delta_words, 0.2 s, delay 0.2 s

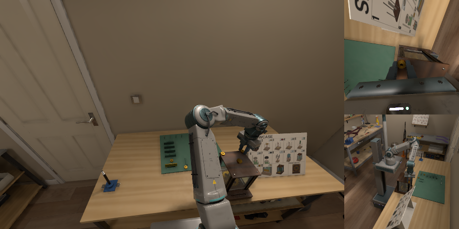R 443 584 473, 1 100 0, 35 0 -94, 23. Base. Camera 810, 0 55 83, 100 0 0

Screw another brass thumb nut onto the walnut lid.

R right 1 down 1 away 1 ccw 2 open 15 B500500500
